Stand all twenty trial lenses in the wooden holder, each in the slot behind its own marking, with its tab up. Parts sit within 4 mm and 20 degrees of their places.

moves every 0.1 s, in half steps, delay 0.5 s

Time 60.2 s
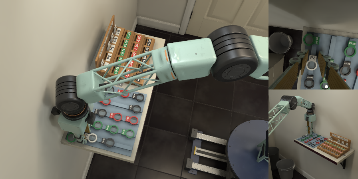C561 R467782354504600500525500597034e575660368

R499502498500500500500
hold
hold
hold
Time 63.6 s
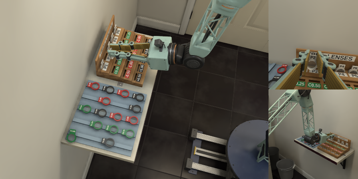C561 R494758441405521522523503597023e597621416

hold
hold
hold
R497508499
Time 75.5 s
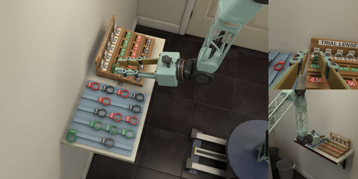C561 R505764423408533521524506597034e594622404

R502500432484494461500
R501504430486494460500
R499508431489496460500
R496510430489496460500
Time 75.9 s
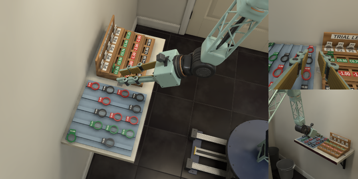C561 R506761408420558513524511596034e609601395

R495514429490496459500
R495516429493496460500
R494518422494494462500
R495526431494496462500
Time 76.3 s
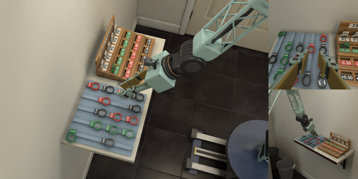C561 R507762393439579504525514596034e617593389

R493530437496496461500
R493534437496496461500
R492538447498498462500
R491538461500500465500
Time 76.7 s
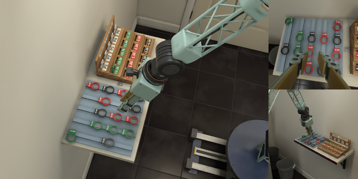C561 R506764377465594498526512596034e614595383

R491534477500502472500
R493526492499502482500
R496516500499500491500
hold
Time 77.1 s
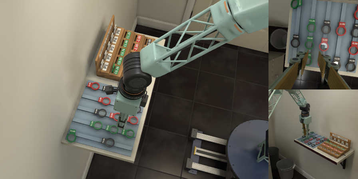C561 R505770363494600496527506596034e603608376

hold
hold
hold
hold
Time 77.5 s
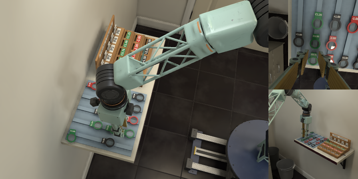C561 R504776358513599496528500596034e591626372

R498502501
hold
R500502500
hold
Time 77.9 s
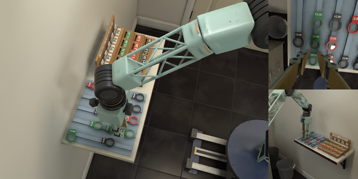C561 R504776359513599496528500596034e590627372

hold
R503512501500498500500
R505522501500496500500
R504526502500496500500
R501520502
R500514500500498500500
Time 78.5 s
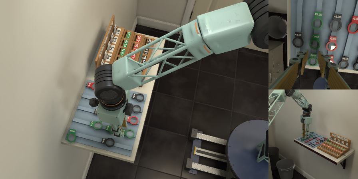C561 R504777359513599496528500596034e590627372

R500508500
hold
R500500500500500500479
hold
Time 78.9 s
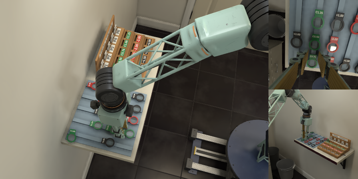C561 R505781359514599497525500597034e589629372

hold
hold
hold
hold
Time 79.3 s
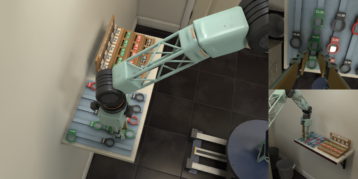C561 R505783359514599497525500597034e588630372

hold
hold
hold
hold
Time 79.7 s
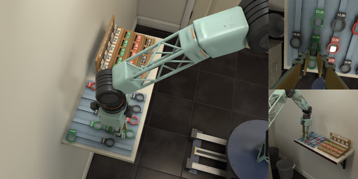C561 R505783359514599497525500597023e588630372

R500498500
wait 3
R508480502499498510500
R514460508500496521500
R519440524499496531500
R519438540501498534500
R519440561501500534500
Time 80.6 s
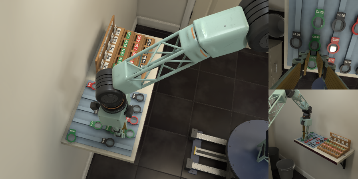C561 R505782359514599497525500597023e588630372

R516448574502500536500
R511462586504502535500
R510468589504502535500
R506474589507502535500
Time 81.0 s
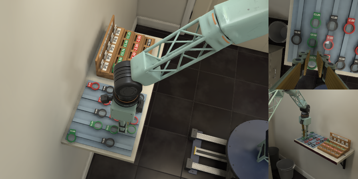C561 R507774363496600497522504597023e598616373

R505480592508504537500
R504486590509504536500
R502490594509504536500
R500494607509504536500
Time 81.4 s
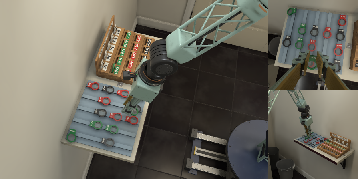C561 R510763379469595497521509597023e614596382

R496496597509504536500
R495500591512506537500
R494502594514508536500
R492506593514508536500
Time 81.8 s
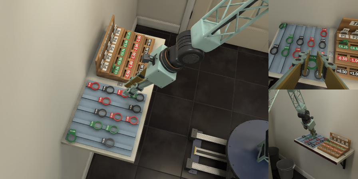C561 R512759398444583503520509598023e621589391

R492508593515508538500
R487512593515508538500
R485516590515508538500
R481520583516506539500
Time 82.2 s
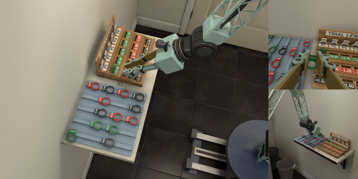C561 R511758420425565509520509598023e619592403

R479522570516506539500
R481524551515504533500
R483524531511504526500
R487516514
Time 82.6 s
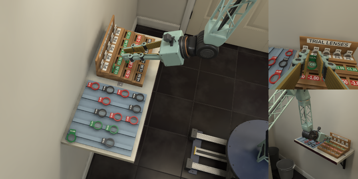C561 R510759440411543518522505597023e609605416

hold
R499502498501500502500
hold
hold
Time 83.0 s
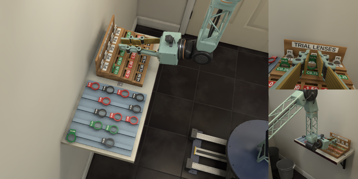C561 R506763453405519524524500597023e596627430

hold
hold
R498502501
R497502499
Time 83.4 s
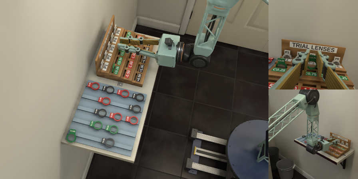C561 R505765454404514525525500597023e592635431

hold
R500500500
hold
hold
R500506500
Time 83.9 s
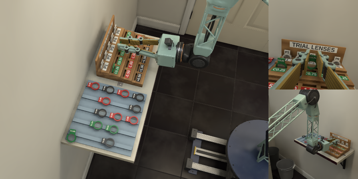C561 R505765454404514525525500597023e592635432

R500514500
R500520500
R500520500
R500522500
R500518500
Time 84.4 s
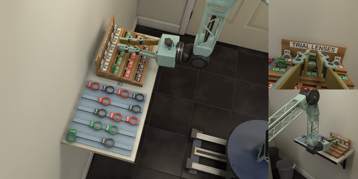C561 R505765454404514525525500597023e592635431

R500514500
R500508500
hold
hold
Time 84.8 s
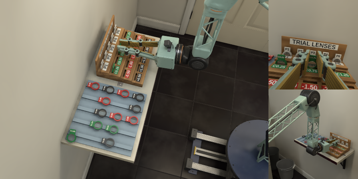C561 R505769454404514525525500597023e590639432

R500502500499500498511
hold
hold
hold
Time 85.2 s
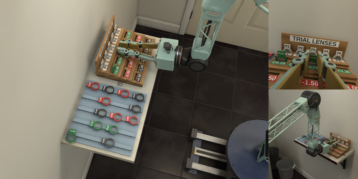C561 R505771454404513525525500597023e589642433

R500500500
hold
R508494498500500496500
R521482492495502487500
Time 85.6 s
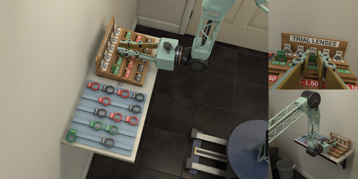C561 R505771454404514525525500597024e589641432

R526470478490500478500
R521462457488498472500
R512464442488496468500
R501472426486496464500
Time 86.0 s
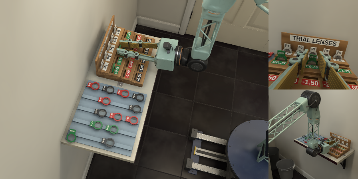C561 R505772454404514525525500597034e589642432

R491480417485496462500
R485486411486494460500
R482490413486494460500
R482494413486494460500
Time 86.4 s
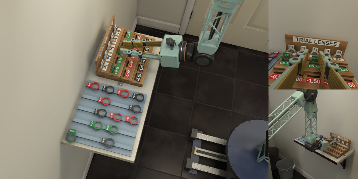C561 R509766450407528523525502597034e597625427

R480500414487494461500
R480502414489494460500
R478506415489496460500
R477508414490496462500
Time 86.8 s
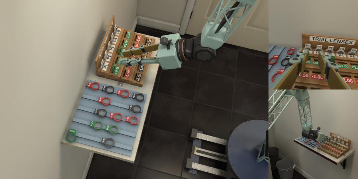C561 R508762432416552516523506597034e609604412

R478512415490496462500
R477514414491498461500
R475518406494498462500
R475522410495498464500
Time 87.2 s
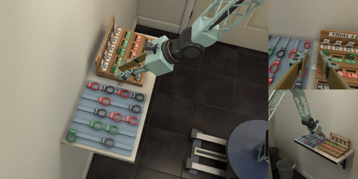C561 R503761413433574508521508597034e616595400

R476526419493498465500
R475528417492498463500
R475532422493498465500
R477536432496500465500
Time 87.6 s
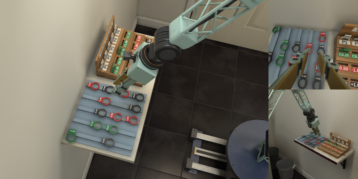C561 R499763395457590502523509597034e612598391

R479538448497500467500
R484538468497502474500
R491532484496502481500
hold
